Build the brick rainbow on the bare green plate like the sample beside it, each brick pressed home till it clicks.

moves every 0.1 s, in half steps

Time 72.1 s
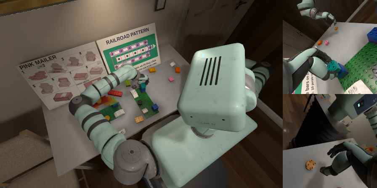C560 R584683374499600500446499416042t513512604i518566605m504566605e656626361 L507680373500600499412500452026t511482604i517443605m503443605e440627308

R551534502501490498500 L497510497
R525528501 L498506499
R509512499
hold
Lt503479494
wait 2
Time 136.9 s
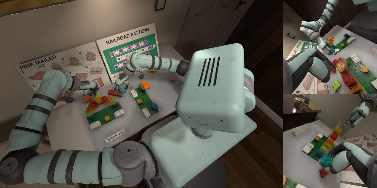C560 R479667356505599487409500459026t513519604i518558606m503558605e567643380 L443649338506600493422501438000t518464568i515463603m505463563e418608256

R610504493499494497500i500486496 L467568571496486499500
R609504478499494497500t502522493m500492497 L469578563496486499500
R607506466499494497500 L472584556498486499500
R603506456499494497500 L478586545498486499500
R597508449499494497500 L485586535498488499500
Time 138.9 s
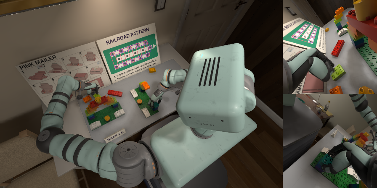C560 R526681339508599487413501450026t513519604i519557605m503558605e609655378 L433682357512599490433500425000t517465581i514449607m505464572e421628275

Lt496542530i502458499m498454539
Lt497542514i502472497m499454525
Lt499526501i503482496m500467508
Lt499512498m500482500
hold
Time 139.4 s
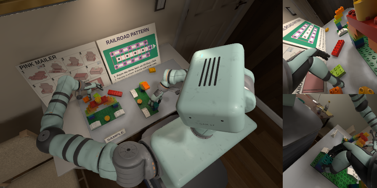C560 R526681339508599487413501450026t513519604i519557605m503558605e609655378 L433682357512599490433500425081t513509604i517412605m503413606e421628275

Lm500495500
Rt502523493i499486496 Lt500501500
R503498499t502524492m501492497 L503516499t500491501i500506501m500506500
R503494499i499485495 L504548500t500489501i500512501m500511500
R501492498 L504556500t500488501i500512501m500511500
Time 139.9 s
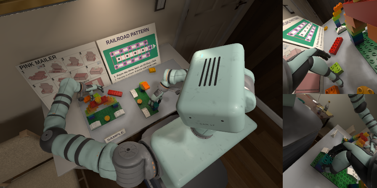C560 R526681339508599487413501450026t513519604i519557605m504558605e609655378 L433690357512599490433500425072t512503604i517420605m503418605e422631276

L503536499t500491501i500512500m500511500
Rt502523493 L501514498t500493500i500511500m500512500
Li500511500m500512500
Rt503522494i498486496m500493498 Lt500499498i500511500m500512500
L503494499t500495499i500512500m500512500
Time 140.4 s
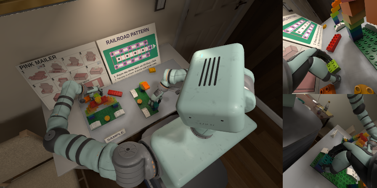C560 R526680339508599487413501450026t513519604i518557605m504558605e609655379 L433693357512599490433500425046t513494605i517436606m503435606e423634276

Rt503520494i499487496 Lt500489500i500505500m500511500
Lt500489500i500506500m500506500
Rt501518495i500488496m500494498 Lt500489500m500503500
Rt501519495 Lt500498499i500504499m500502499
R501500498t501520494i499487496m500493498 Lt501487497i500510497m500507497
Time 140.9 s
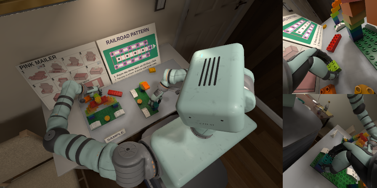C560 R526680339508599487413501450026t514519604i518558605m504558605e609655379 L433693357512599490433500425029t513485605i517443605m503443605e423634276

R501502498t501522494i499486496 Lt502476493i500518494m500511496
R501504498t502523493i499485496 Lt503469489i499520492m501512495
R503506499m500492497 Lm501511496
R502508501 L503494499t503468489i499520493m501513496
R502514501 L503488499t503470490
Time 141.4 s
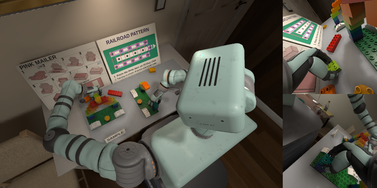C560 R526682339508599487413501450026t513519604i518557605m504558605e609656378 L433692357512599490433500425026t513483604i517445605m504445605e423634276

R502516501 L503472499t502472491i501519494m500512496e496480500
R502516501 L501446498t501477493i500515495m500510496
R502518501 L500446500t500483496i500511497m500507497
L502470501t500488498i499508498m500506498
R502512501 Lt500491498i499505498m500505498
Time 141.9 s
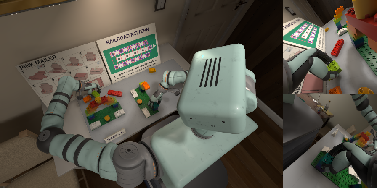C560 R526683339508599487413500450026t514519604i518557605m504557604e609657377 L433683357511599490433500425027t513485604i518445606m503445606e422628275

Lt500492499i499504499m500504499
Ri500485495 Lt500492499
R504506500t500512497i500492498m500496499 Lt500487498i500507498m500505498
R505498498t499500500i499500500m500499500 Lt501481496i500511497m500507497
R505494498t500499500i499501500m500501500
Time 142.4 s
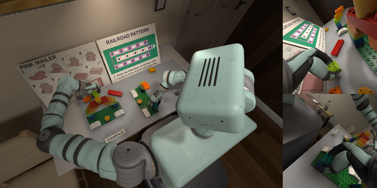C560 R526683339508599487413501450028t514517604i518558605m504558605e609657378 L433684357512599490433500425027t513485604i518446605m503446605e421628275

Rt500499500i500501500m500501500 Lt501480496i500511497m501508498
Rt501499500i500502500m500502500 L503484497
R503494499t500498500i500503500m500503500 L503466497t501482496
R501484498500502500500t500492500i500510500m500509500 L508444497500504500500t500483496i499510497m500508497
R501466498t499489500i500513500m500512500e492488510 L517422496500508500500t500485497i499509497m500507497
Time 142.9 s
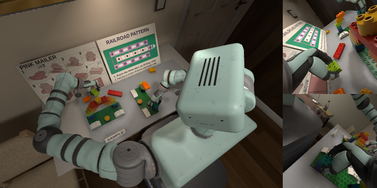C560 R526681338508599487413501451040t514513604i517565606m504565605e609656378 L434675357511599490432500427027t513485605i518446606m504446606e421625275

R502446501500510500500 L533410493500508500500t500487498i499507498
R503430503502524501500m500506500 L553410490500508500500t500488498m500506498
R503422510504534501500t500498500 L574426486500510500500
R502420518504536501500 L593448482498510499500
R502424529501536503500 L602474479498508499500t501487498e500482500
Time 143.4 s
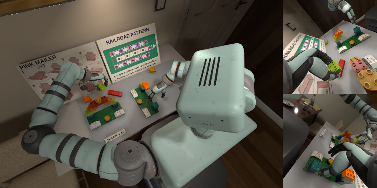C560 R526662342504599488403501475055t513505604i517573605m504573605e608642385 L452656354510599489426500433027t513485605i517446605m504446606e420615273

R501432541502536501500 L607494479501508498500e502492507
R499442553502534501500 L609508479501510498500
R499454564504534501500e519462505 L609514479499510497500
R501468571504536501500 L609518478499510497500
R499480575503536499500 L609518478501510498500
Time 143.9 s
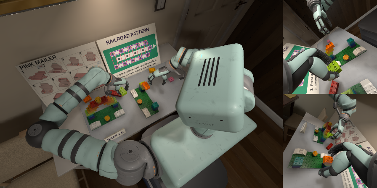C560 R525650359500599489400500508055t513505604i517573605m504573605e613629388 L482660348509599488421500439027t513485605i517446605m504446606e421615277

R500490577503536499500 L607516479500508500500
R500498577504536500500 L605516478500508500500
R499502577504536500500 L607516479501510498500
R499504577504536500500e503504497 L607516479501510498500
R498508578504536500500 L605518478501508498500
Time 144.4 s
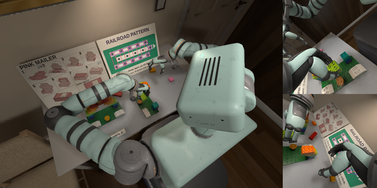C560 R525650381497600492409501542055t513505604i517573605m504573605e617626387 L511665343508599487416500446027t513485605i517446605m504446606e427618292

R499510577504536500500 L600522478500508500500
R499512575505536498500 L583528480500508500500
R497516574505536498500 L554534487501506498500
R496524571505536498500 L529534492501504498500
R495534569505536498500 L510526495
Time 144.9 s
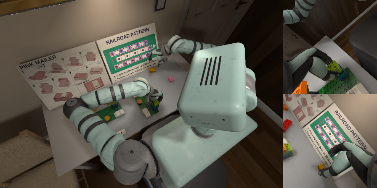C560 R524655402497600496428501570055t513505604i517573605m504573605e615627387 L527674340508599486413500451027t513485605i517446605m504446606e436625305

R496544561503536497500 L501516498
R498552555503536497500 L499510497
R498560544503536497500 L499504497
R497568535503536499500
R499574525503536497500
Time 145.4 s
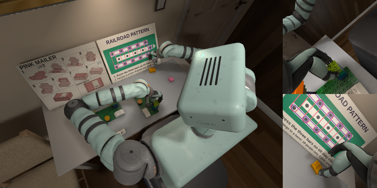C560 R524672416498600498456501590055t513505604i517573605m504573605e610634387 L527676340508599487413500451027t513485605i517446605m504446606e437627304

R498578516503534497500
R497570507503530497500
R499558502503524497500
R501538498503516499500
R500514496
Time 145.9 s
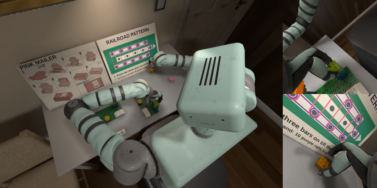C560 R523687418500600500478500597055t513505604i517573605m504573605e604643385 L527676340508599487413500451027t513485605i517446605m504446606e437627304

R500502496500502500500
hold
hold
Lt499487498i500506499
hold
R499496497
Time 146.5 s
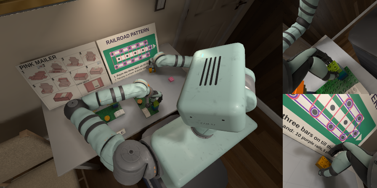C560 R523687418500600500478500598055t513505604i517573605m504573605e603643385 L527676340508599487413500451027t512485605i518446606m504446606e437627304

hold
R499496497 Lt500489498i500505498
hold
Lt500490499i500504499m500505498
R499500497t500503500i500498500m500497500 Lt500488498i500505499m500506498
R498512499t500509500i500492500m500492500 L501496498t501484497i500507498m500507497
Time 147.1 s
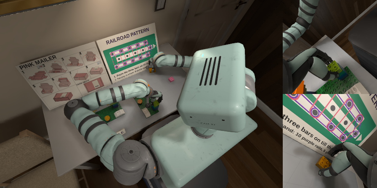C560 R523687418500600500478500598055t513506604i517573605m504572605e603643385 L527676340508599487413500451027t512486605i518446606m503446606e436627304

R500524500t500512500i500489500m500488500 L501492498
R501524498t500512500i500488500m500488500 Lt501486497
R501516498t500511500i500489500m500490500
Rt500503500i500494500m500495500
Rt500503499i500497499m500499499
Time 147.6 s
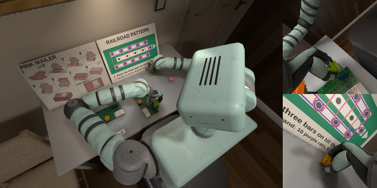C560 R523693418500600500478500598029t513518605i517559606m504559605e603646384 L527675340508599487413500451027t513486604i518446605m503446606e437627305

Rt501516496i500490497m500495498 L503498497t501482497i499508498
Rt503528490i500483494m500491497 L503498499500498500500t501481496m500507497
Rt503532488i499480493m500490497 L503500499
Rt503532487i499479492m500488496 L501502498t501483497i500509497
L501506498t501484497
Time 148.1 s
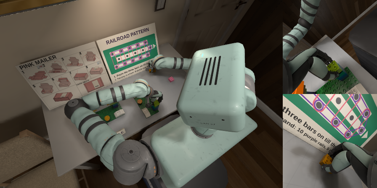C560 R523693418500600500478500598026t513520604i517558605m503558605e603646384 L527676340508599486413500450027t513485604i518446605m503446606e437627305

Rt503530488i500479493 L501508498t501485497i500508497
R501490498t503528490i500480494m501489497 L501510496i499507498
R501480498t502525491i500482494m500490497 L501514496t501484497
R501458498t502522493i499484495m500491497 L499516497t501479496i499509498m501507498
R499442497t501519494i499487496m500493497 L499516497t502477495i500510497m501508497
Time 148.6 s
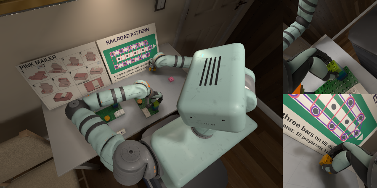C560 R523687418500600500478500598026t513520604i518558605m503558605e603644385 L527678340508599487413500450026t512485604i517446605m503446605e437629305

R499456497t501516496i499489497m500493498 L499514497
Rt501514496i500490497m500494498 Lt501479495
hold
Rt501517496i500489497
Rt502523493i499485496m501492497
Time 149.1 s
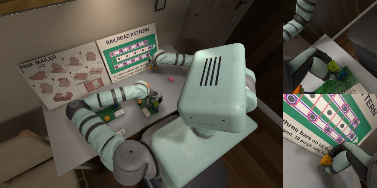C560 R523683418500600500478500598027t513519604i518558605m503558605e603642386 L527679340508599487413500450026t513485604i518447605m504447605e437629305

Rt503529490i499482494m501490497
Rt503530489i499481493 L501504498t500490499i500505499m500504499
Rm500489496 L503498499t500501500i500501500m500501500
Rt503529490i499481494 L503496499i500499500m500499500
Rt502527491i500483495m500490497 L501496498t500501500i500498500m500498500
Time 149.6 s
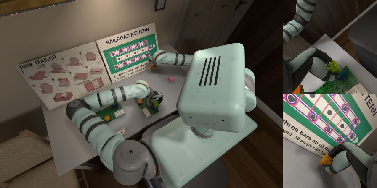C560 R523683418500600500478500598026t513519604i517557605m503558605e603642386 L527678340508599486413500450030t513488604i518446605m504446605e437629305

R502492490500494500500t502524492i500484495m500491497 L501496498t500501500i500497500m500497500
R502484473500484500500t502522494i500486496m500492498 Lt500502500i500497500m500497500
R502476456500474500500t501519495i499488497m500493498 L501486498t500507500i500488500m500488500
R501472447500468500500t501517496i499489497m500494498 L501468498t500511500i500483500m500484500
R500470444500464500500t501515496i500490497 L487450499500492500500t500512500i500482500m500483500
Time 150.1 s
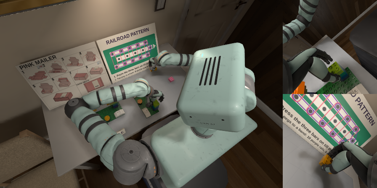C560 R523679409500600500458500591027t513519604i517558605m503558605e607640386 L527674341508599487414500450051t513496605i518432606m504432605e437626305

R501470442500464500500t501515497i500491498 L465436502498480499500t500507500m500488500
R501470441498464499500t501517496i500490497 L440438505498470499500t500501500
R501468441498462499500t502521494i500488496m501493497 L420450508499466497500t500498500
R499468442498462499500t502522493i500487496 L408464510497466497500
R499470442500464500500 L404472510496466499500
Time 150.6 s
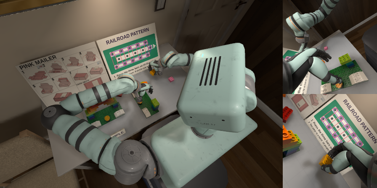C560 R523671393500600500429500571026t513519604i518557605m504558605e613637386 L508661343514598488432501427063t513499605i518424605m504424605e427615292

R501470442500464500500t502524493i499486496m500492498 L401476511498466499500
R502470443498464499500t502525492i499485495m500491497 L403476512498466499500
R502470443498464499500t502526492i499484495 L403478512498466499500
R502470443498462499500t502524492i500485495 L403478512499466497500
R501470442498462499500t502523493i500485496 L401478511499466497500
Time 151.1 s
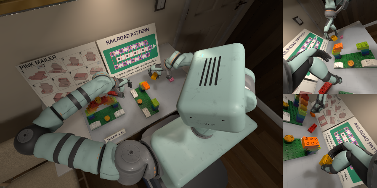C560 R524663378501600500409500542026t513519604i518557605m504558605e616633386 L481655347520598492459501409063t513499605i518424605m504424605e420608271

R501470442500464500500 L403478512498466499500
R502470443500464500500t502522493i499486496m500492497 L403478512498466499500
R502470443498464499500t502521494i499487496 L403478512499466497500
R502472443498464499500t502520495i499488497m500493498 L403478512501466498500
R501476441498464499500t502519495 L404478510500466500500
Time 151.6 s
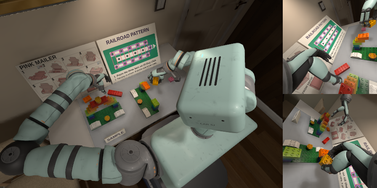C560 R524656363501600500400501509026t513519604i518557606m504558605e614629387 L454650351524597498490500400063t513499605i518424605m504424605e419604259

R502480439500462500500t501518495i499489497 L404482510500464500500
R503486437500462500500t501517496e477510504 L403490512501464498500
R502498439497464501500i499489497 L406504511501466498500
R501512441497464501500t501518495 L408522510501466498500
R502526449500464500500t501519495 L419546510501466498500
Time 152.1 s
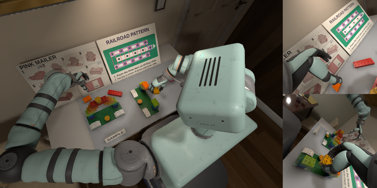C560 R524656346500600500404500474027t513519605i517557606m504558605e608632388 L427652354526596506523500403063t513499605i518424605m504424605e419604255

R504540463500464500500 L439568509501466498500
R503548475498466499500t502520494i500488496 L457584505500464500500
R503552486498470499500t502521494 L476592501500464500500
R503544493500478500500 L492594499503466499500
R503528497t502522493i500487496m500492497e502530488 L501594498503468499500
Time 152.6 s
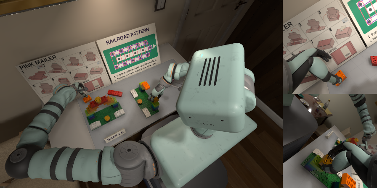C560 R524669341501600500414500449026t513519604i517557605m504558605e607643385 L418676355525596515553499415063t513499605i518424605m504423605e418612257

R503516499t502523493i500486496 L505582498503472499500
R503510499t502524493 L506560500502480501500e501536513
R503504499i499485496m500491497 L504534500502488501500e501520513
L503514499
Rt501522493i499486496m500492497
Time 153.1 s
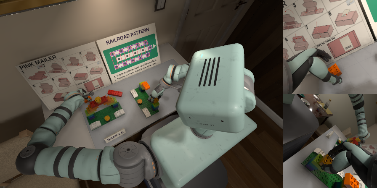C560 R524671341500600500414500449026t513519604i517557605m504557605e607646384 L418688355523595519564500423063t513499605i518424605m504423605e418620259

hold
Rt501520494i500487496
R502498501 L505504498t500495500i499505500m500506500
R502494501 L508518497t500489500i499511500m500511500
R502492501 L506524496t500489500i500512500m500512500
L503518497t500489500i500511500m500512500
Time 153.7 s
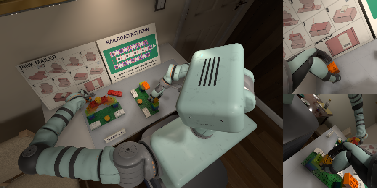C560 R524670342500600500414500449026t513519604i518557605m504557605e607645384 L419692355523595519564500423046t513491605i517433605m504432605e418622259

L503510497t500490500i500512500m500512500
L503500499t500490500i500505500m500505500
R503498499500498500500 Lt500492500i500505500m500505500
Lt500493498i500506498m500503498
R502498501 Lt501482495i499515496m500508497
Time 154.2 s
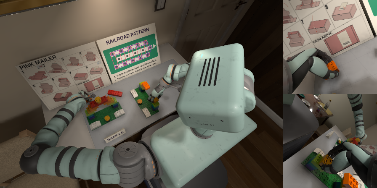C560 R524670342501600500414501449026t513519604i518557605m504557605e607645384 L419693355523595519564500423028t513482605i518441606m504441606e418623260

R502500501 Lt503472490i499520493m500511496
R503504499 Lt503471489
R503508499
R503510499 L503492499t502473491
R503512499t501522494 L503488499t502475491i500517494m500509497
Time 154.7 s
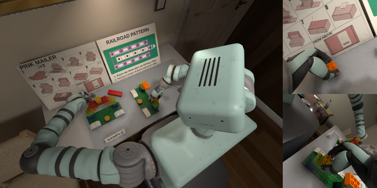C560 R524672342501600500414500449026t513518604i518557605m504557605e608646384 L419693355523595519564500423026t513481604i517443605m503443605e418623259

R503516499t502524493i499487496 L502472501t502477492i500516495m500508497
R503518499 L502446501t501480494i500513496m500507498
R502518501i499486496 L501446498t501483495i500511496m501506498
Rt502525492i500486496 L503470499t501484496i500510497m501505498
R502506501i500485495 Lt501485496
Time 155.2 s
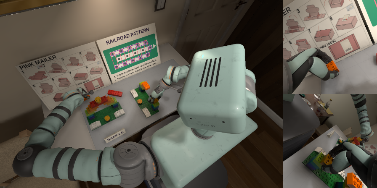C560 R524674342500600500414500449026t513518604i517557605m504557604e608647383 L419684355523595519564500423026t513482604i517443605m503443605e418618258

R502494501m500492498 L502498501498500499500t501481495i500512497m500506498
R503490499 Lt502477493i500515495m500508497
R503492499 Lt502474491i500517494m500509497
hold
Rt502523493i500486495 Lt502471490i499520493m500512496
